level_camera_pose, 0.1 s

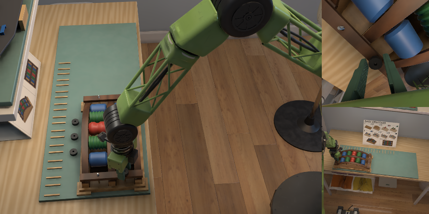R -102 1144 777, 0 100 0, 37 0 93, 33. Base. Camera 2001, 1 73 68, 100 -1 0
R475786444500600500537500593033 B500500500

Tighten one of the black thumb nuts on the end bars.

R474786444500600500537500593033
